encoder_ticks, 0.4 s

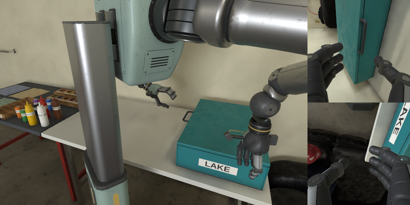R joints 78 74 -116 134 -64 -27 93, 286 -325 188, 0 -1 -100, 64 77 -1, 40, tips 0 -29 145, 23 28 147, 0 28 147, -23 28 146. L joints 37 84 -105 117 19 15 44, 363 245 204, 51 -72 -47, -27 39 -88, 60, tips 0 39 145, 23 -38 147, 0 -38 146, -23 -38 147. Torso joints 919. Base. Camera -236 -579 648, 47 79 -41, 86 -51 -1
2941,2893,732,3567,1319,1737,3110,40,0,-29,145,23,28,147,0,28,147,-23,28,146,2472,3009,855,3383,2260,2217,2548,60,0,39,145,23,-38,147,0,-38,146,-23,-38,147,919,0,0,2048

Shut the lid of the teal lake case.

2941,2893,732,3567,1318,1738,3110,40,0,-29,145,23,28,146,0,27,147,-23,27,146,2472,3081,861,3418,2245,2257,2547,60,0,40,145,23,-38,147,0,-38,147,-23,-38,147,918,0,0,2048
